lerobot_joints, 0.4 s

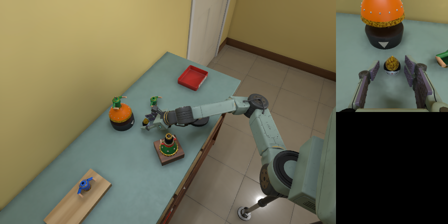R joints 66 84 -82 120 -126 64 49, 829 -21 30, 75 13 -64, 17 -99 0, 58. Torso joints 538. Base. Camera 444 407 865, 31 -52 -80, -85 -52 0
{"j1.pos": 66.2, "j2.pos": 84.5, "j3.pos": -81.6, "j4.pos": 119.8, "j5.pos": -126.4, "j6.pos": 64.4, "j7.pos": 48.9, "grip.pos": 49, "t1.pos": 537.6, "forward.pos": 0.0, "left.pos": 0.0, "turn_left.pos": 0.0}

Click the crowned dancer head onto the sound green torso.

{"j1.pos": 66.3, "j2.pos": 84.5, "j3.pos": -81.5, "j4.pos": 119.8, "j5.pos": -126.4, "j6.pos": 64.4, "j7.pos": 48.8, "grip.pos": 22, "t1.pos": 537.6, "forward.pos": -0.1, "left.pos": 0.0, "turn_left.pos": 0.0}
